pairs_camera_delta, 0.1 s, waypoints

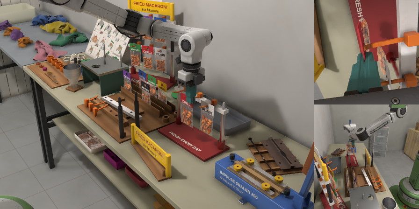R 128 -19 1502, 3 89 45, 79 -30 54, 1. Base. Camera 882, -2 -89 -46

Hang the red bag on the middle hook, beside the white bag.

position x=+14 y=+0 z=+11 rotation rx=-0.1 ry=+0.3 rz=+0.6 grip=-1 | base forward=+0 left=+1 turn_left=+0.0
